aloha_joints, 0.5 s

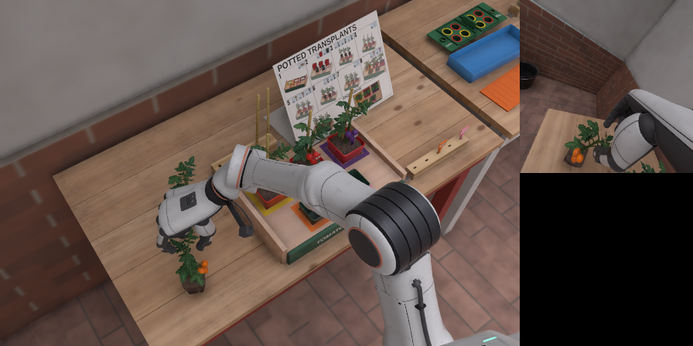R joints -15 20 110 44 51 -117, 553 283 1013, 2 6 -100, 21 98 6, 27, tips 21 33 177, 22 100 178, 9 62 106, -14 57 94, -30 56 85. Torso joints 595. Base. Camera -43 339 2119, 54 -22 -82, -37 -93 0
[-0.267, 0.357, 1.923, 0.760, 0.886, -2.047, 0.20, 0.021, 0.033, 0.177, 0.022, 0.100, 0.178, 0.009, 0.062, 0.106, -0.014, 0.057, 0.094, -0.030, 0.056, 0.085, 0.595, 0.000, 0.000, 0.000]

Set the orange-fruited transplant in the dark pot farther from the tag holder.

[-0.266, 0.416, 1.939, 0.846, 0.841, -2.131, 0.00, 0.022, 0.052, 0.177, 0.023, 0.080, 0.178, 0.009, 0.062, 0.106, -0.014, 0.057, 0.094, -0.030, 0.055, 0.085, 0.595, 0.000, 0.000, 0.000]
